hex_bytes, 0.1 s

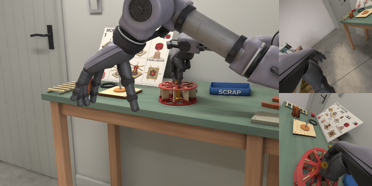R 139 288 1281, 1 100 -1, -25 1 97, 18, tips 15 30 124, 22 63 125, 5 63 124, -12 43 56, -28 40 51. L -66 201 694, 0 100 0, 85 0 -53, 96, tips 15 12 123, 26 -106 124, 5 -106 125, -16 -106 122, -40 -102 103. Base. Camera 1190, -1 25 97, 100 3 0

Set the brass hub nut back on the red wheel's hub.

80380480080C808A92F938008008008008008008007FC7F38008008007FD80C7F4800800800800800800000800800800800800800800800800800800800800800800800800800
